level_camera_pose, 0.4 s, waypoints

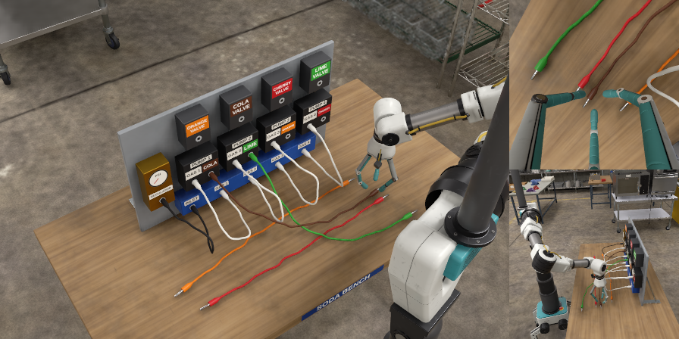R 361 1446 1298, 0 100 0, -69 0 72, 40, tips 0 -26 199, 23 13 199, -23 13 200. Base. Camera 1492, -1 73 69, 100 1 0
R590862575500600500431500572040t500500500i500500500m500500500 B500500500

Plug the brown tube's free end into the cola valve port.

R590867575500600501434500575030t500504500i496498500m504497500
